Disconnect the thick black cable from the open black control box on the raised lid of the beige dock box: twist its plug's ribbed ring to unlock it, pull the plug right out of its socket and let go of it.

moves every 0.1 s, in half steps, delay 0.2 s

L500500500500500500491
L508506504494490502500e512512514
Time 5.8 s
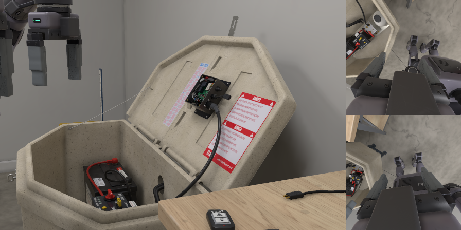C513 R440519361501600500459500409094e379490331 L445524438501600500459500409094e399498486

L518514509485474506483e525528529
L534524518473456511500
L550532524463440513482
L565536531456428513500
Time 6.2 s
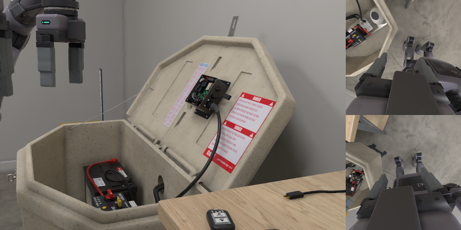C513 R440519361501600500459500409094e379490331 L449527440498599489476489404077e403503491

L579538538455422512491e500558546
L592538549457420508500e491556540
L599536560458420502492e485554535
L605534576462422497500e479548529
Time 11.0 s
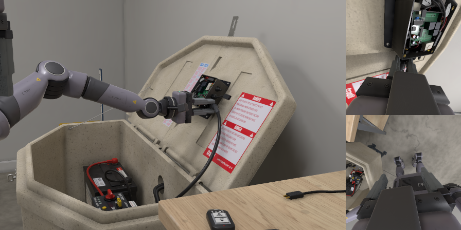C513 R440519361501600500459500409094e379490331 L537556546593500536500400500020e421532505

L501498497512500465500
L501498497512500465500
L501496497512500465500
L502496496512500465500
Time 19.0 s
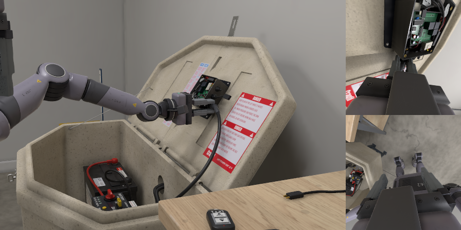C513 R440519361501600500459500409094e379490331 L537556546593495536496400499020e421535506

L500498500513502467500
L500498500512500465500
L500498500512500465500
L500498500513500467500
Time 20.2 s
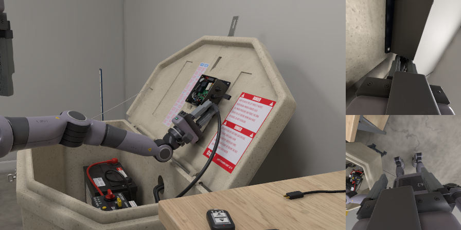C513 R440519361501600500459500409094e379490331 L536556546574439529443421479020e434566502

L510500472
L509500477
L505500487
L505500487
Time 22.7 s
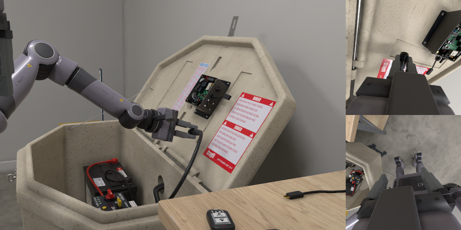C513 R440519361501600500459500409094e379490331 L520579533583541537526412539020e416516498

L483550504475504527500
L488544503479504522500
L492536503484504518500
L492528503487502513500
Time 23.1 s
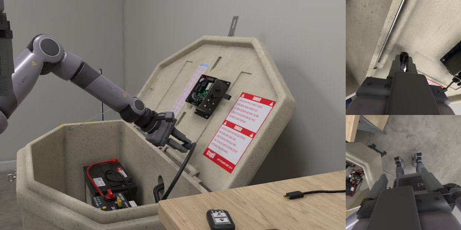C513 R440519361501600500459500409094e379490331 L516589534574562525543427553020e420515496

L497514502493502507500
hold
L500500500500500500500
hold
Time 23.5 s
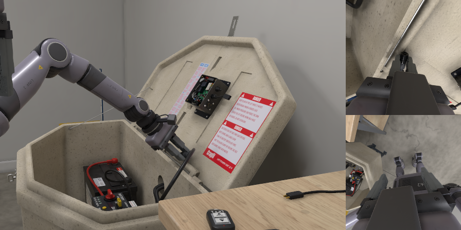C513 R440519361501600500459500409094e379490331 L515595534568571517551437559020e424517496

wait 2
L499500498500500500524
hold
L500498500
hold
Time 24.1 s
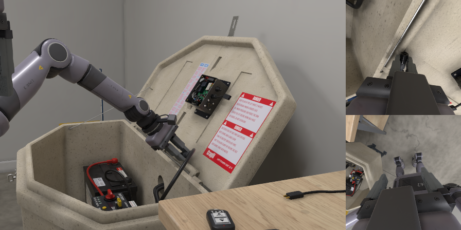C513 R440519361501600500459500409094e379490331 L515595534568571517551437559020e424517496

hold
hold
L498498501500500500504
L489492502
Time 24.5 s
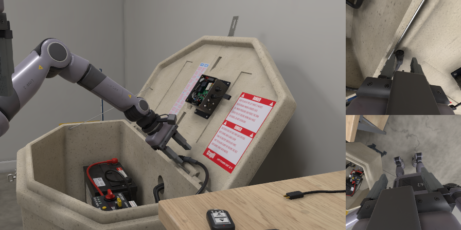C513 R440519361501600500459500409094e379490331 L515595534568571517551437559044e424517496

L477482506500500500508
L466470511
L456462513500500500509
L451460514e458468492
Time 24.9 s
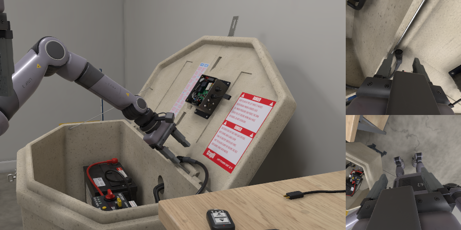C513 R440519361501600500459500409094e379490331 L512593535568571517551437559056e422515496

L453460513500500500505e462470490
L462466512
L471476510
L485488506
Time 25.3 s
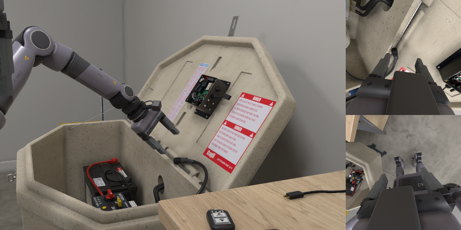C513 R440519361501600500459500409094e379490331 L502584538568571518551437559070e413509495

hold
hold
hold
hold
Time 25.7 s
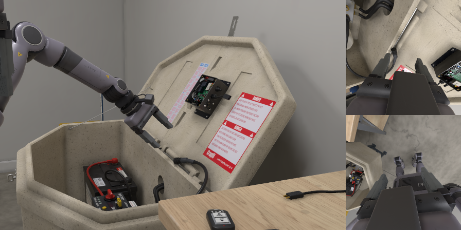C513 R440519361501600500459500409094e379490331 L498581539568571518551437559070e409507494

hold
hold
hold
hold
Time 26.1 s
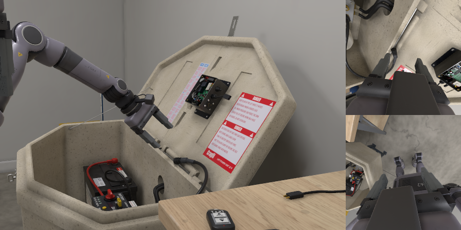C513 R440519361501600500459500409094e379490331 L498581539568571518551437559070e409507494

hold
hold
hold
hold
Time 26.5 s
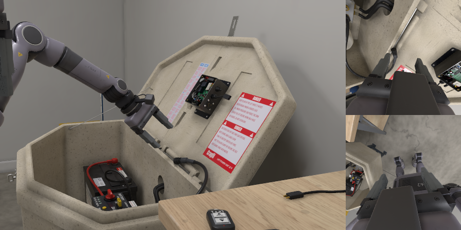C513 R440519361501600500459500409094e379490331 L498581539568571518551437559070e409507494

done
